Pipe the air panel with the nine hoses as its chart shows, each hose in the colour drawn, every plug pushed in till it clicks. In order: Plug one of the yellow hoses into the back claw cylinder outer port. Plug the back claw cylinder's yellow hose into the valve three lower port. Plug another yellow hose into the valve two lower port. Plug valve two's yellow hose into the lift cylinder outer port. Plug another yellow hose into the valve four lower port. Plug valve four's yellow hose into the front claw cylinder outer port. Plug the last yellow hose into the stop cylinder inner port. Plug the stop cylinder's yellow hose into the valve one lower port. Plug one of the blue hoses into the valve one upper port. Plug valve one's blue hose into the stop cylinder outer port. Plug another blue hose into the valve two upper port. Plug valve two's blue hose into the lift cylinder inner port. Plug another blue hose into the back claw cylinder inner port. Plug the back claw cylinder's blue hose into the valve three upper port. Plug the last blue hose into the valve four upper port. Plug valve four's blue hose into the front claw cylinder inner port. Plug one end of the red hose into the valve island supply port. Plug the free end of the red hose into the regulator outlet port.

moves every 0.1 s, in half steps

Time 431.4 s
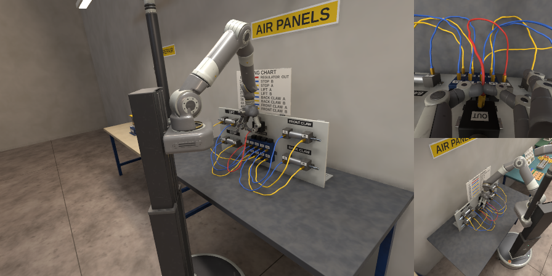C518 R559606589500600499440500580000t500489658i530594676m500509661r470605672e537470521

R523502521
R523504521
R524506518
R528506517
R527504515
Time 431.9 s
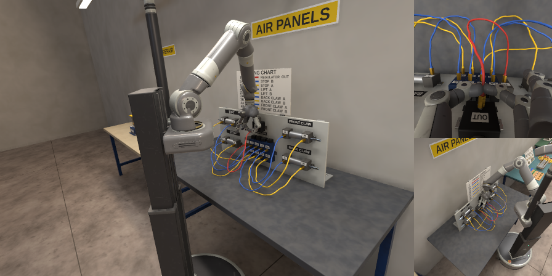C518 R559606589500600500440500580000t500489657i530594676m500509661r470605672e537471521

R529502513
R529498514
R529494514
R525494516
R524494518
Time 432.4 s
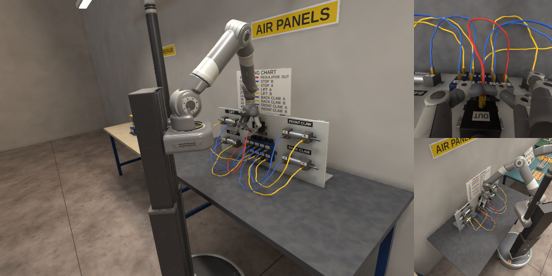C518 R560606589500600500440500580000t500489658i530594676m500508661r470605672e537470521

R522498519
R517504514
hold
hold
hold
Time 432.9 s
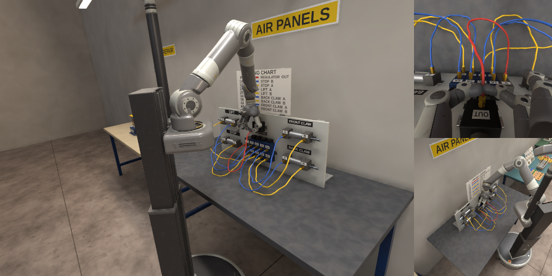C518 R560606590500600500440500580000t500489658i530594676m500508661r470605672e537470521

R512502511t500515490i500503499m500474481r500505497
R506500507t500506494i500513493m500487489r500505496
R503500503t500494500i500525485m500504497r500512491
R501498502t500489502m500512499r500517487
R502486501t500489501i500515489m500513499r500512490
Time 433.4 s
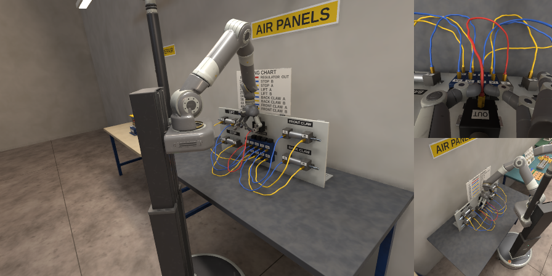C518 R560605590500600500440500580010t500482658i530617663m500515659r470619662e536469521

R500474500t500490501i500509492m500510501r500508493
R498462499t500496500i500506495m500504501
R491454498501500498500t500499500m500500501
R479446498505500494500t500501500m500499500
R463438494504500493500
